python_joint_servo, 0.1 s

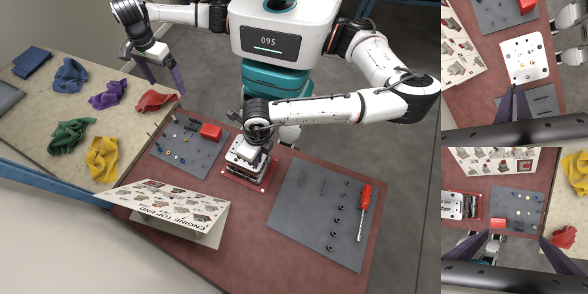R joints 115 59 -82 108 -67 113 -126, 383 -286 359, 0 0 -100, 0 -100 0, 128. L joints 107 27 -100 93 105 -88 147, 470 101 228, 0 1 -100, -99 13 0, 9. Torso joints 380. Base. Camera 724 209 866, -35 -34 -88, -47 87 -15
right.servo_j([2.004, 1.030, -1.431, 1.882, -1.176, 1.975, -2.191])
right.gripper.move(0.128)
left.servo_j([1.868, 0.466, -1.743, 1.626, 1.827, -1.529, 2.572])
left.gripper.move(0.009)
torso.move(0.380)
base.move(0.000, 0.000, 0.000)

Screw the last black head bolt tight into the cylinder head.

left.servo_j([1.852, 0.443, -1.744, 1.633, 1.819, -1.506, 2.645])
left.gripper.move(0.000)
